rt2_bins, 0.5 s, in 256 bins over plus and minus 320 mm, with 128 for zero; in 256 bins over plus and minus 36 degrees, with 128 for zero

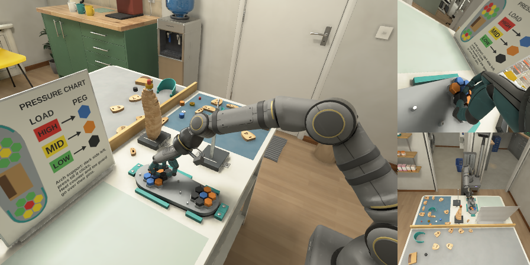R 629 0 39, 2 6 -100, 86 51 5, 10, tips 14 23 91, 15 53 92, 5 38 53. Base. Camera 301 436 596, 36 -73 -58, -87 -48 7

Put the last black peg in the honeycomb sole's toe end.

0 128 128 128 128 128 128 255 128 127 129 128 129 129 128 128 128 128 128 128
